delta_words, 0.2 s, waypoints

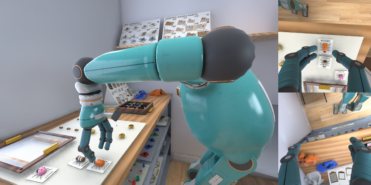R 323 54 1183, 0 100 0, -52 0 -86, 126, tips 0 -75 146, 12 74 147, -12 74 147. L -129 237 374, 2 100 5, -34 5 -94, 40, tips 0 29 145, 12 -28 146, -12 -28 146. Base. Camera 299, -1 17 98, 100 3 0

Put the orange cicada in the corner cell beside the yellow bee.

R right 0 L left 1 down 21 away 1 tipnear 1 close 7t500496500i500503500m500503500 B500500500
